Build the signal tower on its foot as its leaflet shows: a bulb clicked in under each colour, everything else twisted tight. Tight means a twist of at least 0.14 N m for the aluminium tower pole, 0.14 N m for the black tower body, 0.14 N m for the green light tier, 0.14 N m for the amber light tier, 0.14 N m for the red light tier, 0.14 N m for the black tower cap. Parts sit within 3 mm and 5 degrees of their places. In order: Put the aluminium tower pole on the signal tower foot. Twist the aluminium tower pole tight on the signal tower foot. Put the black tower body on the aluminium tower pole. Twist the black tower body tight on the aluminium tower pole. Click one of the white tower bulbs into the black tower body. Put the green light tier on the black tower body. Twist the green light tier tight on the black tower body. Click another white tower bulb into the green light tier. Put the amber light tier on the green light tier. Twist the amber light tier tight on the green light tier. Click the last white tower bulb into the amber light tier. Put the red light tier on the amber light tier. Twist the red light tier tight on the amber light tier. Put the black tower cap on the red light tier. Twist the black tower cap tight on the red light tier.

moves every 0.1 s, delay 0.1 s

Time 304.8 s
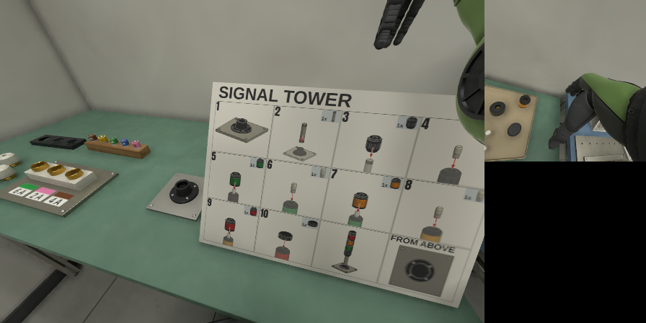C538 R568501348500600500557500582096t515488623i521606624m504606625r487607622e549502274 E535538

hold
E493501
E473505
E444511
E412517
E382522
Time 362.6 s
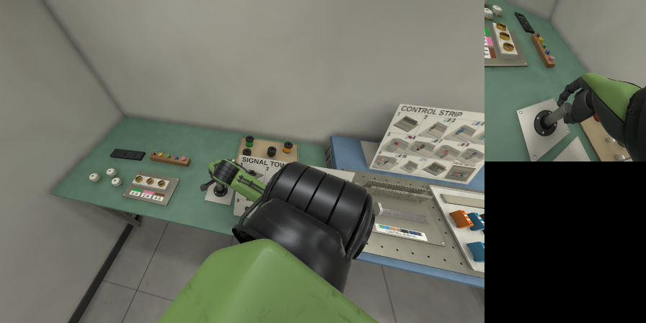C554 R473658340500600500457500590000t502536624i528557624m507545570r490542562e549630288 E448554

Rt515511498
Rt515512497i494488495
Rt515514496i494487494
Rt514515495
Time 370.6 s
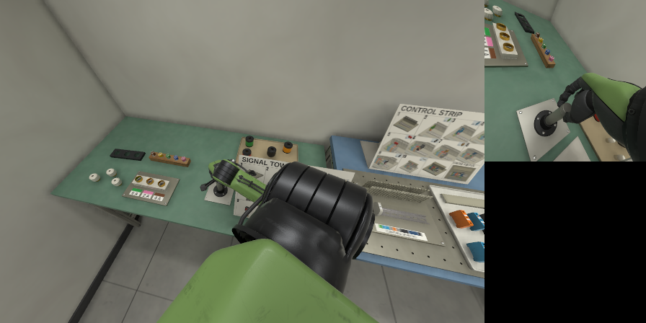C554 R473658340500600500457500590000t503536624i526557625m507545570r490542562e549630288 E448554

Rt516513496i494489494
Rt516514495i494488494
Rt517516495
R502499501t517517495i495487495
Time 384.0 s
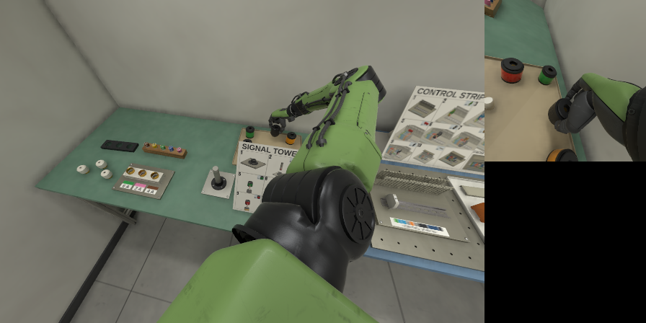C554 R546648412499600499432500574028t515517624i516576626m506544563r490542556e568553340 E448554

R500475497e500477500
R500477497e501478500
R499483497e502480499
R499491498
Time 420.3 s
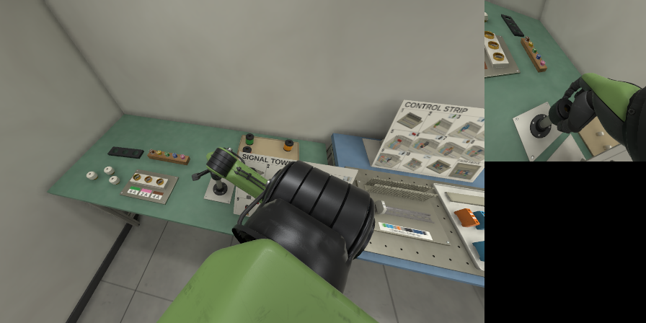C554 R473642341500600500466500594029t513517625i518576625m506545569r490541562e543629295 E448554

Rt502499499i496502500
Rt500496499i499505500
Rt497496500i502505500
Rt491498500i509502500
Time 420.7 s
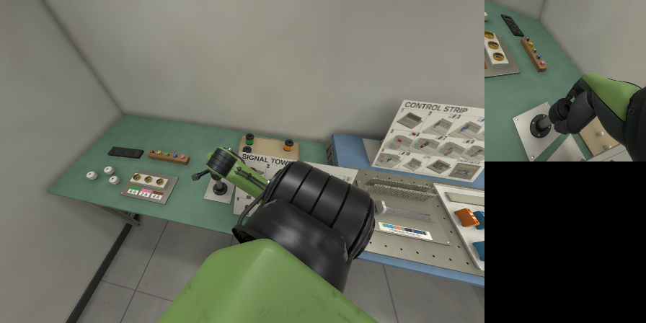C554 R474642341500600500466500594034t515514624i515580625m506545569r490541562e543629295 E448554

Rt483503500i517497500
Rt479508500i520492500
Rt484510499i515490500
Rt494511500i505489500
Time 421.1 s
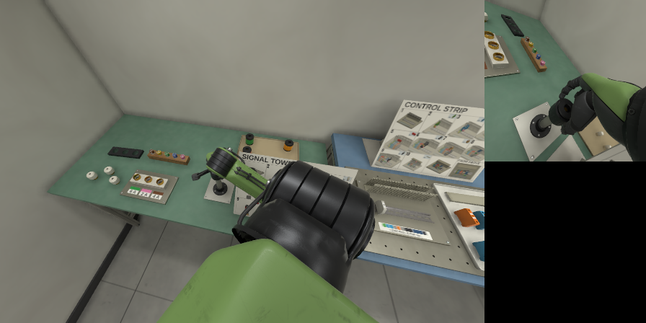C554 R473642341500600500466500594026t494518624i536574625m506545569r490541562e543629295 E448554

Rt504514501i496488499
Rt509514501i492486498
Rt511510501i493490498
Rt511509501
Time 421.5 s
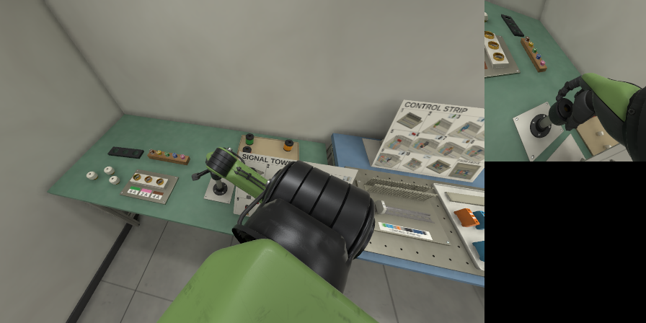C554 R473642341500600500466500594017t494525624i535568625m506545569r490541562e543629295 E448554

Rt512508500i492492497
Rt513508499i490492497
Rt514508498i489492497
Rt515510498i489492497
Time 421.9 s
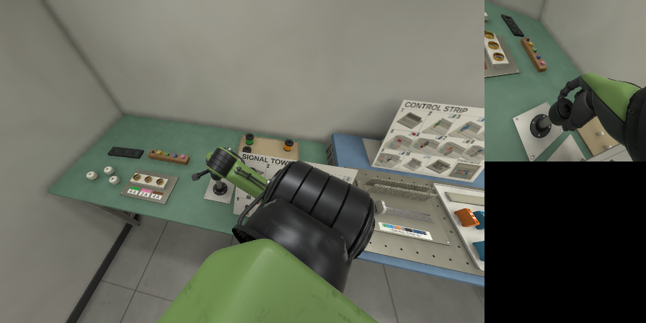C554 R473642341500600500466500594024t501520625i529572625m506545569r490541562e543629295 E448554

Rt515511498i490490498
Rt513512498i491489498
Rt511513497i494488498
Rt504499500i496501500
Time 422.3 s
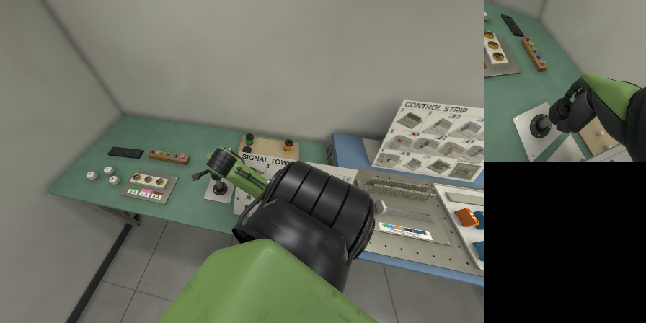C554 R474642341500600500466500594028t514517625i516576625m506545569r490541562e543629295 E448554

Rt501496500i498504500
Rt500496500i500505500
Rt494497500i505503500
Rt486501500i513499500
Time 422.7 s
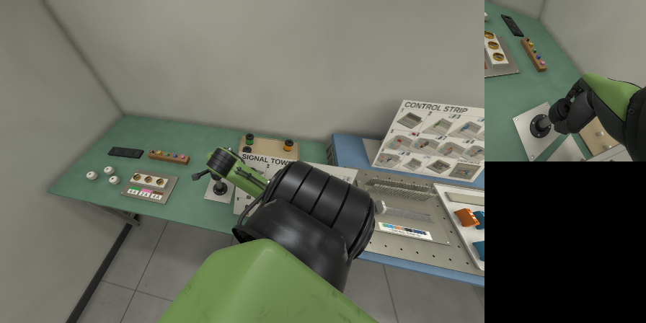C554 R473642341500600500466500594035t514513625i516581625m506545569r490541562e543629295 E448554

Rt479506500i519494500
Rt481510499i519491500
Rt490511499i510490499
Rt501513500i500488499
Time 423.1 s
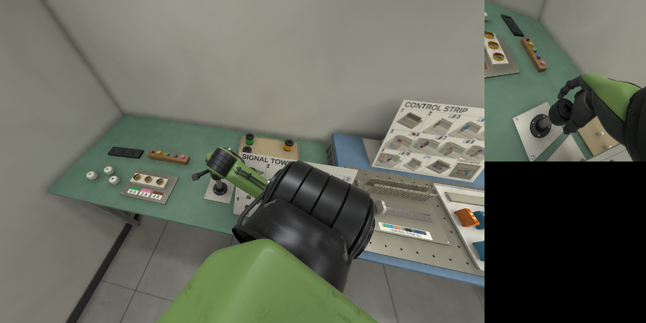C554 R473642341500600500466500594023t492521624i538572625m506545569r490541562e543629295 E448554

Rt508514501i493486498
Rt512511501i493489498
Rt512509501i493491498
Rt512508501i492492498
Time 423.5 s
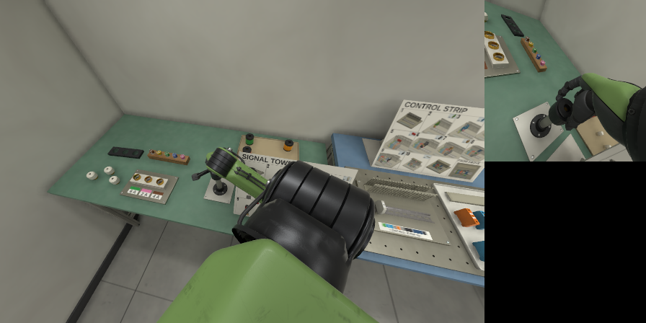C554 R473642341500600500466500594017t495524625i535568625m506545569r490541562e543629295 E448554

Rt513508499i491492497
Rt514508499i490492497
Rt515509498i490492497
Rt515510498i489491498
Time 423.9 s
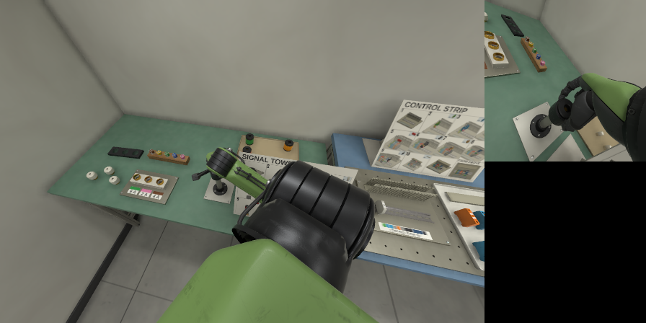C554 R473642340500600500466500594024t503520625i527573625m506545569r490541562e543629295 E448554

Rt514512498i490490498
Rt512513498i492489498
Rt505500500i494501500
Rt503497499i498503500
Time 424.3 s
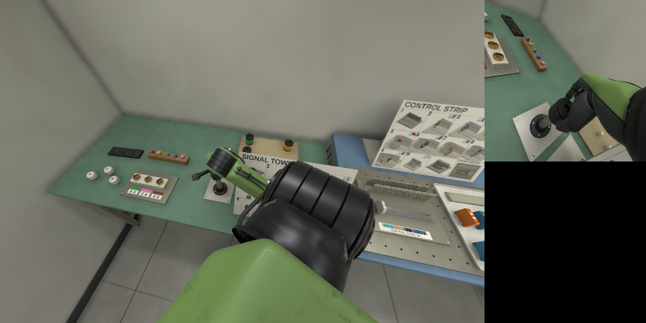C554 R474642341500600500466500594029t514517625i515576625m506545569r490541562e543629295 E448554

Rt501495499i499505500
Rt498497499i503504500
Rt490499500i510501500
Rt482504500i518496500
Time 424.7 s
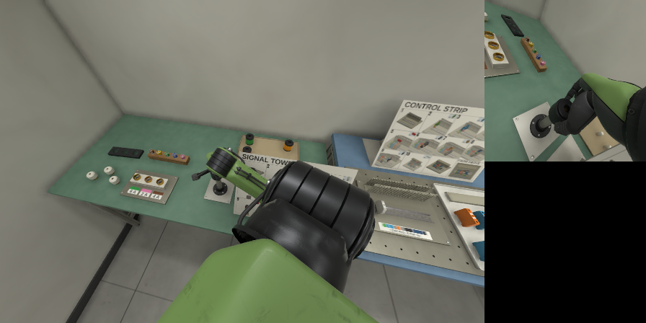C554 R473642341500600500466500594035t512513624i518581625m506545569r490541562e543629295 E448554

Rt479509500i520491500
Rt485510499i513490499
Rt496512500i503489499
Rt506514501i495487499
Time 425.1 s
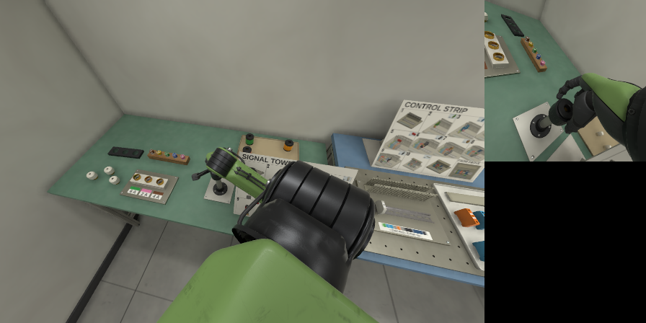C554 R473642341500600500466500594022t492521624i537572625m506545569r490541562e543629295 E448554

Rt510514501i493487498
Rt511510501i493490498
Rt512509501i493491498
Rt513508500i492492498
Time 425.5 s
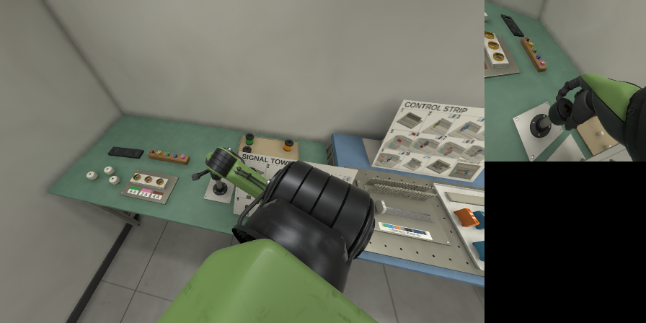C554 R473642341500600500466500594018t495524625i534569625m506545569r490541562e543629295 E448554

Rt514508499i491492497
Rt514508498i489492497
Rt515509498i489491497
Rt514511498i489490498
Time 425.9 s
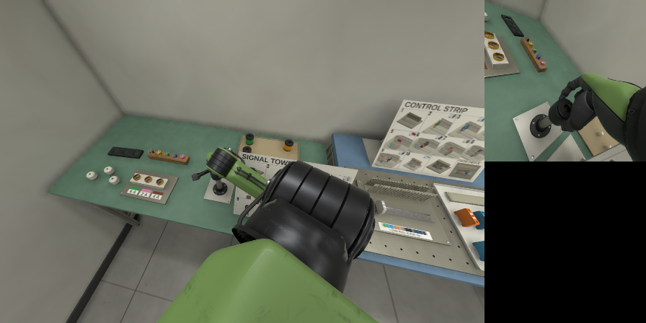C554 R473642341500600500466500594026t505519625i525574625m506545569r490541562e543629295 E448554

Rt513512498i491489498
Rt511513498i494488498
Rt504499500i496502500
Rt501496499i499505500
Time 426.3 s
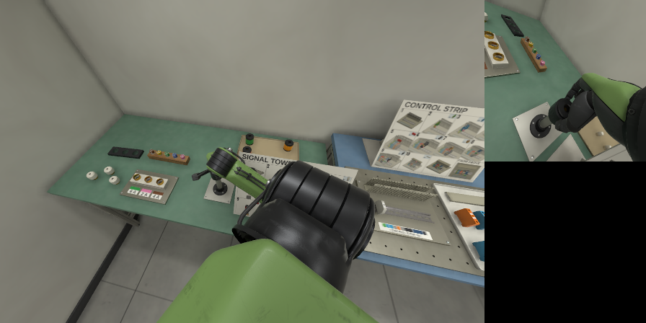C554 R473642341500600500466500594029t515517625i515576625m506545569r490541562e543629295 E448554

Rt499495499i501505500
Rt493497500i507502500
Rt484502500i515498500
Rt479508500i520493500
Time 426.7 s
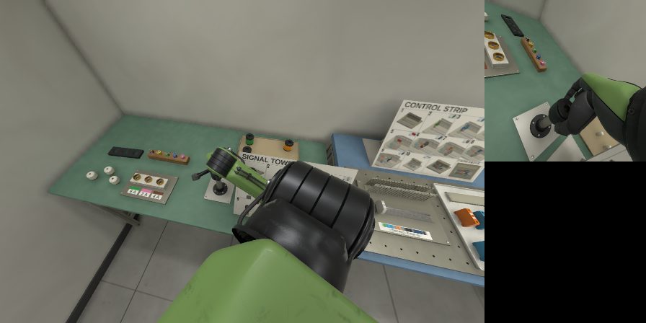C554 R473642341500600500466500594035t512512624i519581625m506545569r490541562e543629295 E448554

Rt482510499i517491500
Rt492511499i508490499
Rt503513500i498488498
Rt509514501i492486498
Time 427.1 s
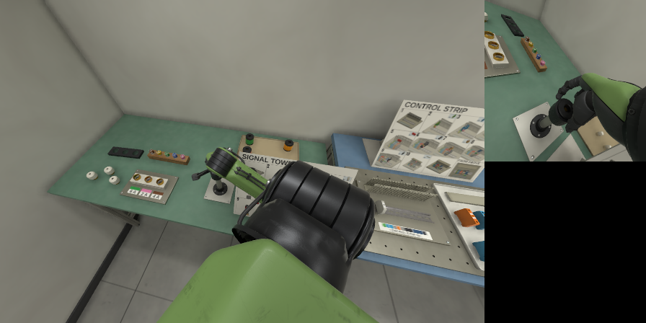C554 R473642341500600500466500594017t493524624i537569625m506545569r490541562e543629295 E448554

Rt512509501
Ri493491498
Rt512508500i492492497
Rt513508499i491492497
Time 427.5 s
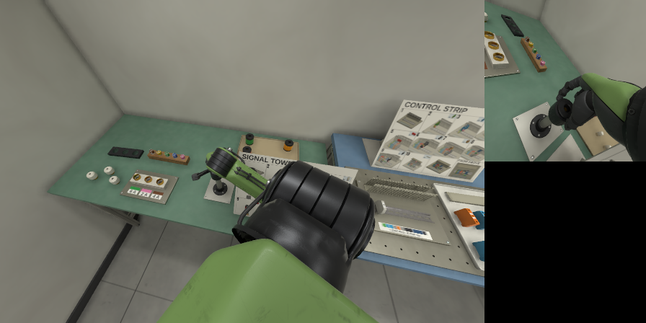C554 R473642340500600500466500594019t496523625i534569625m506545569r490541562e543629295 E448554

Rt514508499i490492498
Rt515509499i489492498
Rt515510498i489491498
Rt514512498i490489498
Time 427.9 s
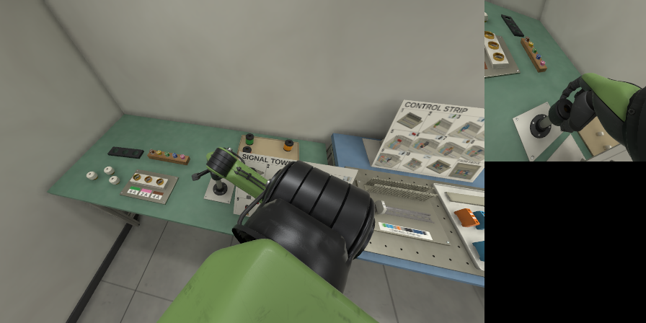C554 R473642341500600500466500594027t506518625i523575625m506545569r490541562e543629295 E448554

Rt512513497
Rt505500500i495501500
Rt502497500i498503500
Rt500496500i499505500
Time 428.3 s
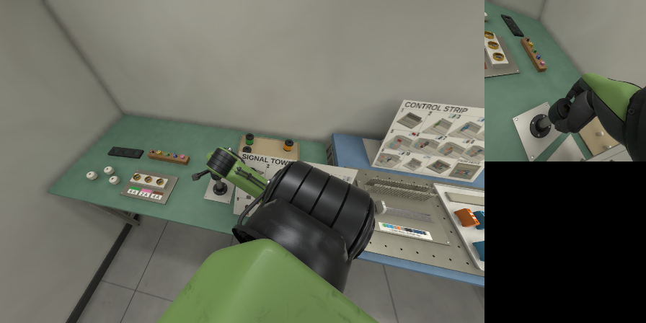C554 R474642341500600500466500594031t515516625i514578625m506545569r490541562e543629295 E448554

Rt496497500i504503500
Rt488500500i512500500
Rt481505500i519495500
Rt481509499i520491500
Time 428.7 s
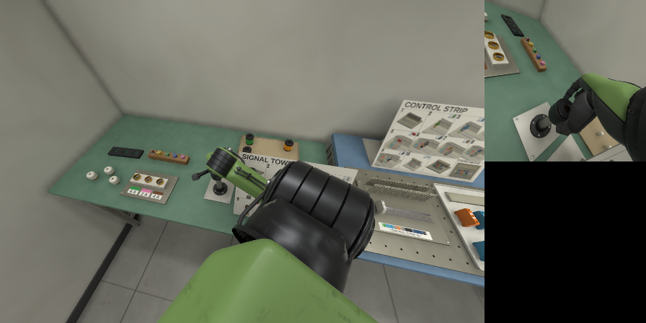C554 R473642341500600500466500594033t504514625i526579626m506545569r490541562e543629295 E448554

Rt488510499i512490500
Rt499512500i502489499
Rt507514501i494487498
Rt510515500i492487497
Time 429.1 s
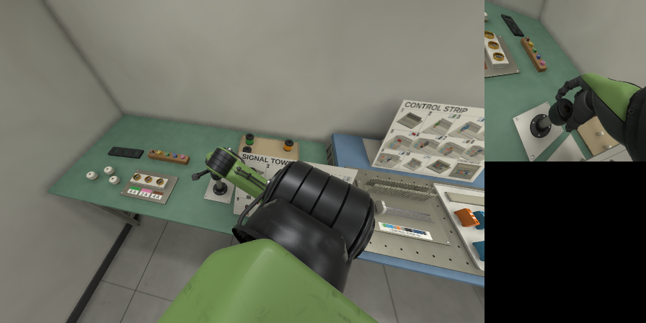C554 R473642341500600500466500594018t493524624i536568625m506545569r490541562e543629295 E448554

Rt512510501i493490498
Ri492491498
Rt513507500i491491497
Rt514508499i490492497
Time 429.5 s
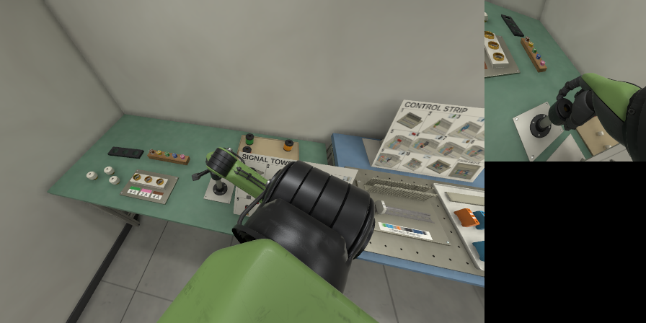C554 R473642340500600500466500594020t497523625i533570626m506545569r490541562e543629295 E448554

Rt515508498i489492497
Rt515509498i489491498
Rt514511498i490490498
Rt513513498i492488498
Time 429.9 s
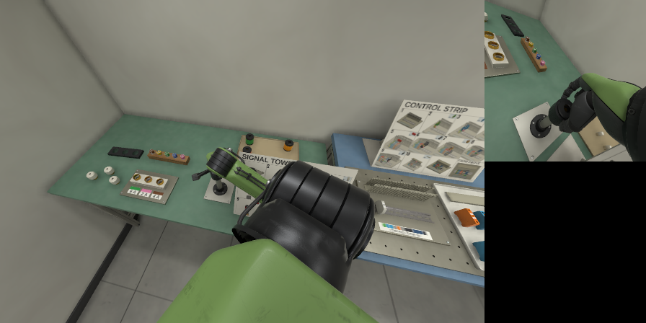C554 R473642341500600500466500594028t509517625i521575625m506545569r490541562e543629295 E448554

Rt510514497i494488497
Rt503499499i496502499
Rt501496499i499505500
Rt497496499i502504500
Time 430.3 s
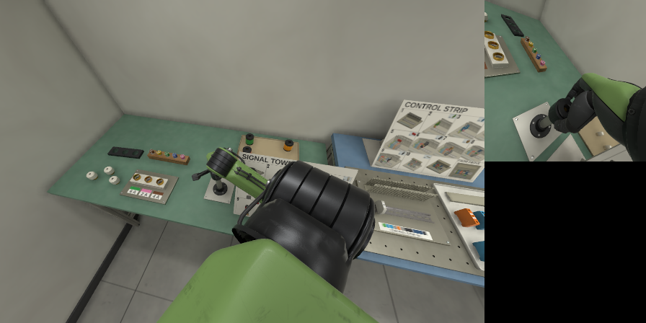C554 R474642341500600500466500594032t516515624i514579625m506545569r490541562e543629295 E448554

Rt491498500i509502500
Rt483503500i517497500
Rt479508500i520492500
Rt484510499i515490500
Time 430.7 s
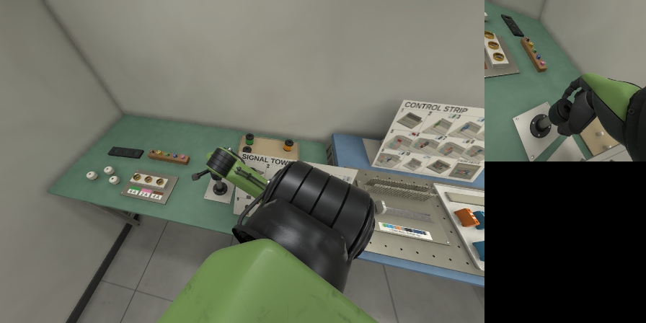C554 R473642341500600500466500594031t500515624i530578625m506545569r490541562e543629295 E448554

Rt494511500i506490500
Rt504513501i496488499
Rt509514501i492487498
Rt511510501i493490498
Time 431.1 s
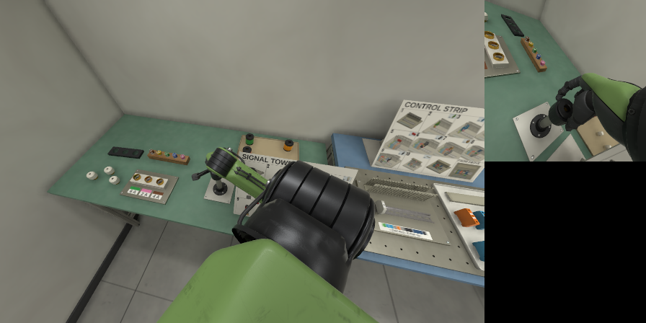C554 R473642341500600500466500594018t493524624i536568625m506545569r490541562e543629295 E448554

Rt511509501i493491498
Rt512508500i492491498
Rt513508499i491492497
Rt514509498i489492497
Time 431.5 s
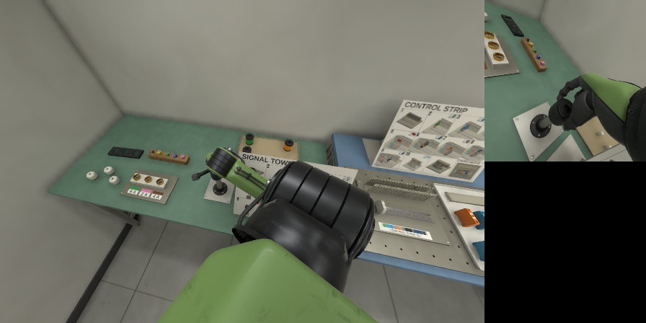C554 R473642340500600500466500594021t499522625i532571626m506545569r490541562e543629295 E448554

Rt515510498i489491497
Rt515511498i490490498
Rt513513498i491489498
Rt511514497
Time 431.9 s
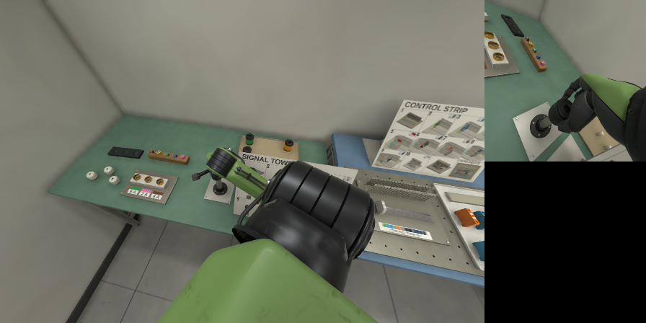C554 R473642341500600500466500594028t511517625i519576625m506545569r490541562e543629295 E448554

Rt504500499i495501499
Rt501496499i498504500
Rt499496500i499505500
Rt494497500i505503500
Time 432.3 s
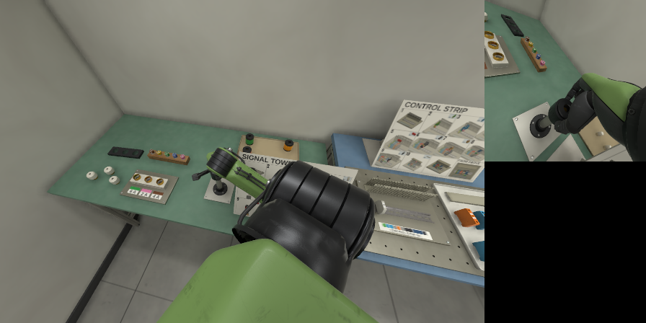C554 R474642341500600500466500594033t515514624i515580625m506545569r490541562e543629295 E448554

Rt486501500i514499500
Rt480506500i520494500
Rt481510499i519491500
Rt490511499i510490499
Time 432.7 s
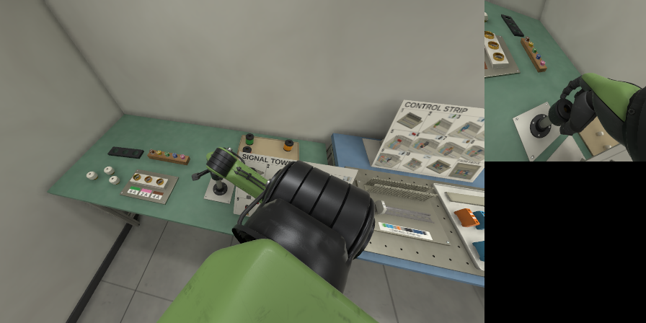C554 R473642341500600500466500594028t495517624i534576625m506545569r490541562e543629295 E448554

Rt501513500i500488499
Rt508514501i493486498
Rt511510501i492489498
Rt511509501
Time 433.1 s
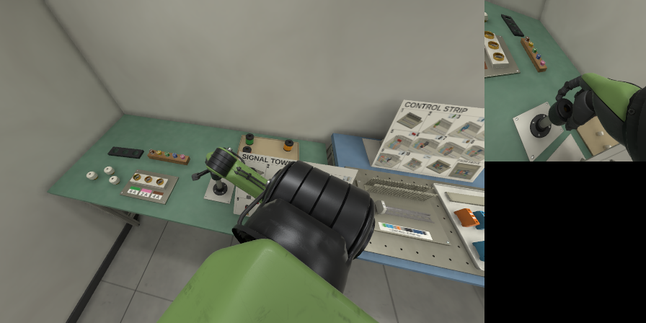C554 R473642341500600500466500594017t494525624i536568625m506545569r490541562e543629295 E448554

Rt512508500i492492498
Rt513508500i491492498
Rt514509499i490493497
Rt514509498i489492497
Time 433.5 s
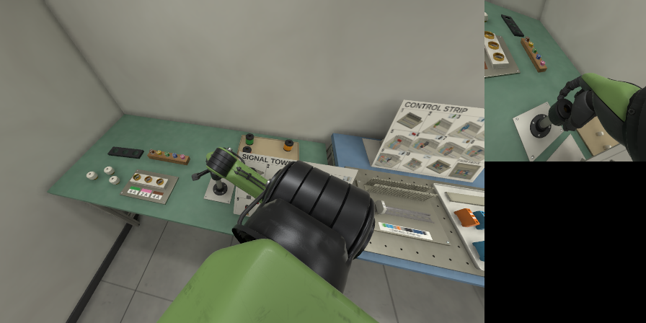C554 R473642341500600500466500594023t500521625i530572625m506545569r490541562e543629295 E448554

Rt515510498i490491497
Rt514512498i490490498
Rt512513498i492488498
Rt506500499i494501500
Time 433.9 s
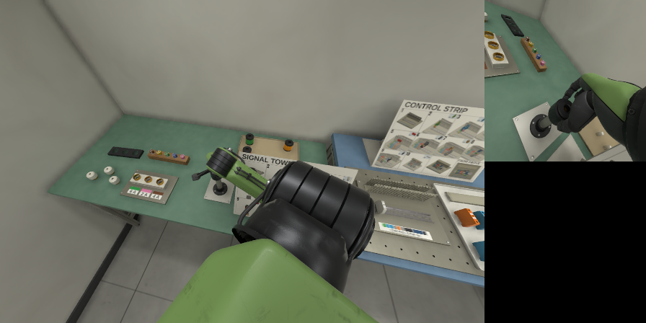C554 R473642341500600500466500594028t513517625i517576625m506545569r490541562e543629295 E448554

Rt502497499i497503500
Rt500495499i499505500
Rt497497500i503504500
Rt490499500i511501500
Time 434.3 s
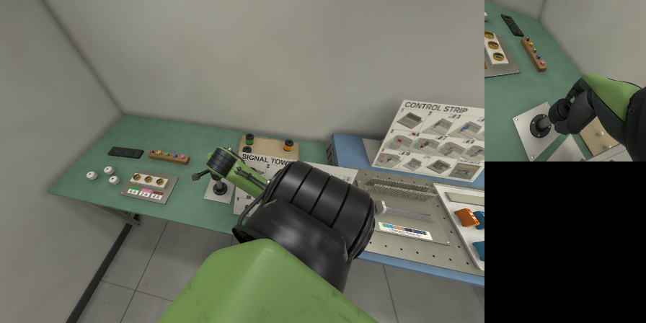C554 R474642341500600500466500594034t515514624i514580625m506545569r490541562e543629295 E448554

Rt482504500i518495500
Rt479509500i520491500
Rt485510500i513490500
Rt496512500i503489499
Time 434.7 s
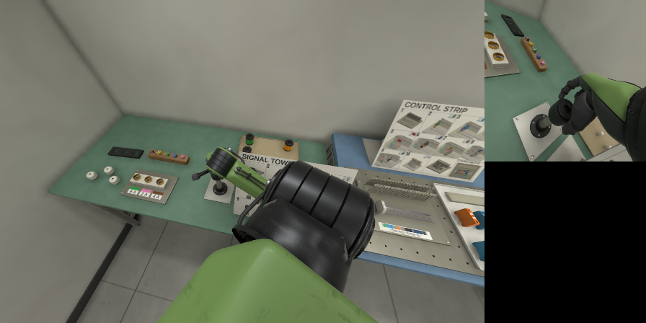C554 R473642341500600500466500594025t493519624i537573625m506545569r490541562e543629295 E448554

Rt506514501i495487498
Rt510515501i492487498
Rt512510501i493490498
Rt513509501i493491498
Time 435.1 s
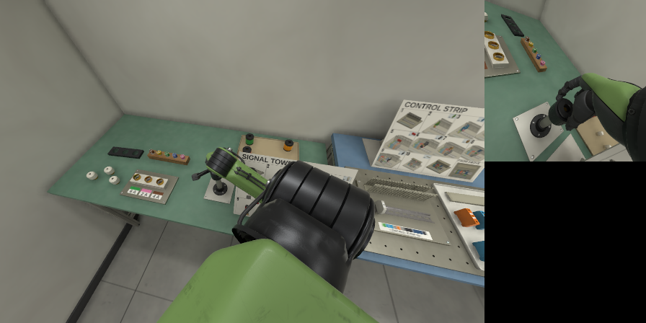C554 R473642341500600500466500594017t493525624i535568625m506545569r490541562e543629295 E448554

Rt514508500i492491497
Rt514508499i491492497
Rt514508498i489492497
Rt515509498i489491498
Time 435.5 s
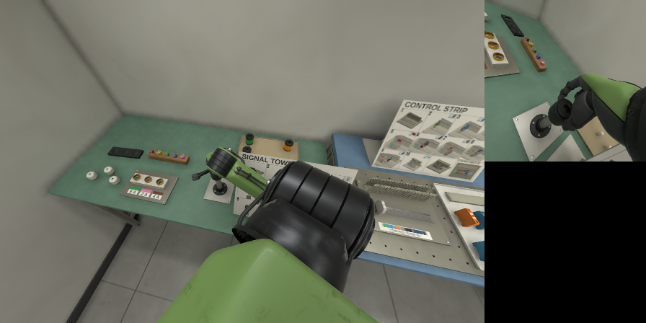C554 R473642340500600500466500594023t501521625i529572625m506545569r490541562e543629295 E448554

Rt515510498i490490498
Rt513512498i491489498
Rt511513498
Rt505499500i495502500
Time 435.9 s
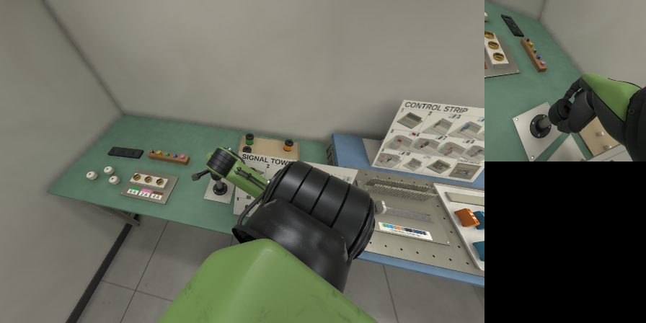C554 R473642341500600500466500594028t511517625i517576625m506545569r490541562e543629295 E448554

Rt504496500i498505500
Rt503496500i500505500
Rt495497500i507503500
Rt485502500i515498500
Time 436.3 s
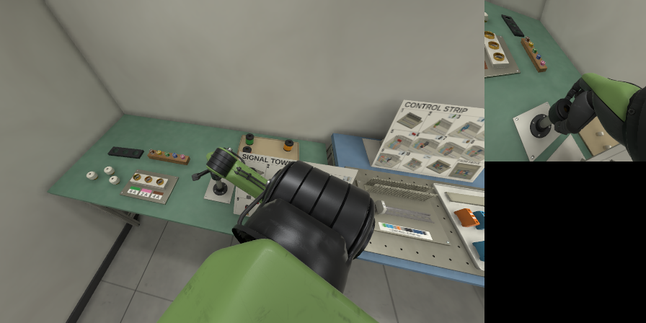C554 R473642341500600500466500594034t514513625i517581625m506545569r490541562e543629295 E448554

Rt479507500i520493500
Rt482509499i517491500
Rt492511499i507490499
Rt503513500i498488498
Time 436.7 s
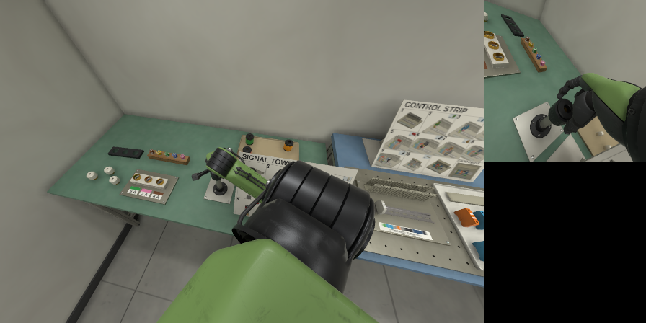C554 R473642341500600500466500594022t492521624i538572625m506545569r490541562e543629295 E448554

Rt509515501i492486498
Rt511510501
Rt511509501i493491498
Rt512508500i492492497
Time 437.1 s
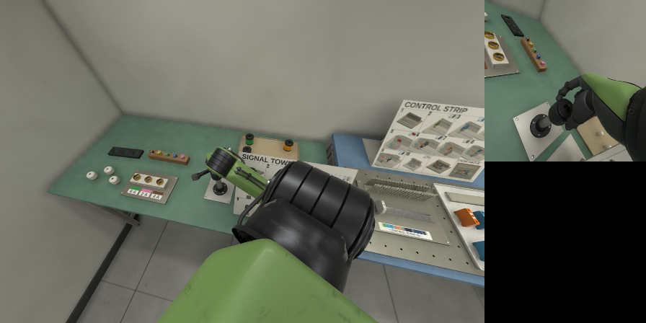C554 R473642341500600500466500594017t495525624i535568625m506545569r490541562e543629295 E448554

Rt514508499i491492497
Rt515508499i489493498
Rt517508499i489493498
Rt518509499i489492498
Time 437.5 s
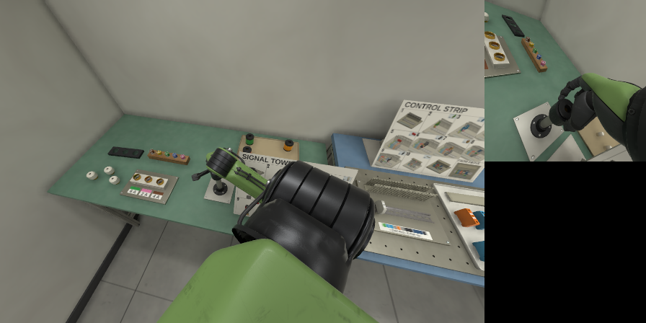C554 R473642340500600500465500594023t499520624i527572625m506545569r490541562e543629295 E448554

Rt518511499i490490498
Rt516512498i491490498
Rt510499500i491503500
Rt509496500i493505500
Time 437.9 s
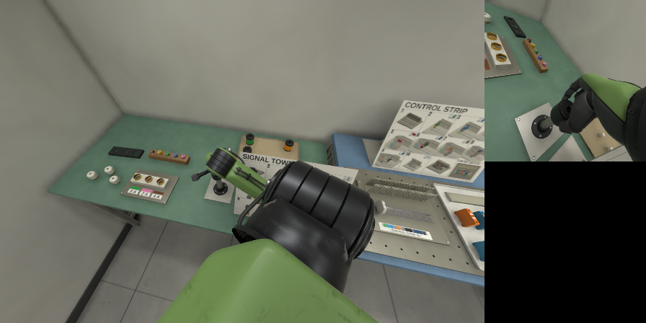C554 R473642340500600500465500594028t508517624i518576625m506545569r490541562e543630294 E448554

Rt507495500i497505499
Rt499497500i503503500
Rt489500500i512500500
Rt481505500i519495500
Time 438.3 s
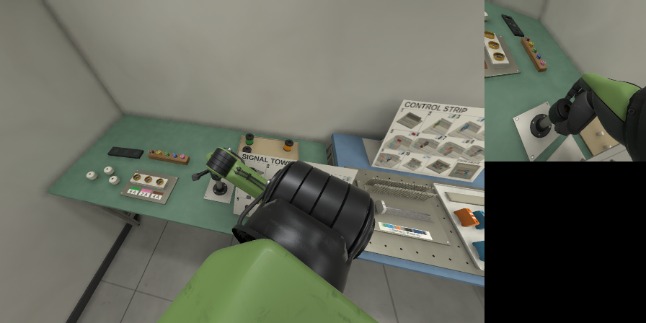C554 R474642341500600500466500594035t510513624i519581625m506545569r490541562e543629295 E448554

Rt481509500i520491500
Rt488510500i512490500
Rt499512500i502489499
Rt507514501i494487498
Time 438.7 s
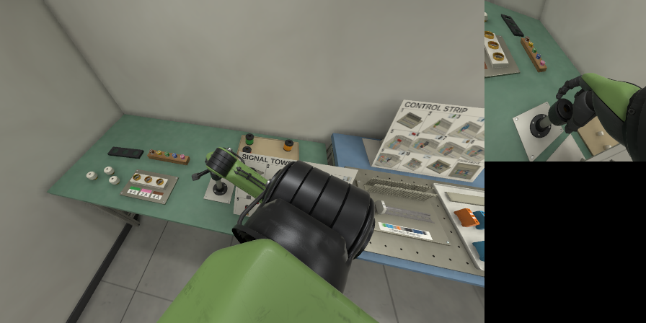C554 R473642341500600500466500594020t492523624i537570625m506545569r490541562e543629295 E448554

Rt509514500i492487497
Rt511510501i492490498
R499500500t511509500i492491498
Rt513508500i491492498
